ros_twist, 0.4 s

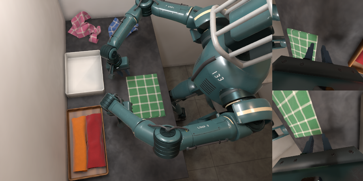R 427 -177 68, -36 5 -93, 92 -11 -37, 28. L 446 47 69, -37 -4 -93, 92 -12 -36, 25. Camera 511 372 1063, -12 -40 -91, -99 15 6

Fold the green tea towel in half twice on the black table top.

right_twist: {linear: {x: -0.058, y: 0.011, z: 0.015}, angular: {x: -0.17, y: -0.16, z: -0.47}}
right_gripper: {position: 0.033}
left_twist: {linear: {x: 0.008, y: -0.024, z: 0.010}, angular: {x: -0.29, y: -0.18, z: -0.46}}
left_gripper: {position: 0.029}
